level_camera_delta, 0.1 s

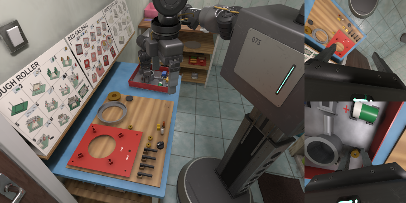R -42 741 984, 0 100 0, 21 0 -98, 33. L 31 292 413, 0 100 0, 33 0 -94, 110. Base. Camera 779, 0 69 73, 100 0 0

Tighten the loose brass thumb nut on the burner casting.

R500499500500447501500 L500500500 B500500500
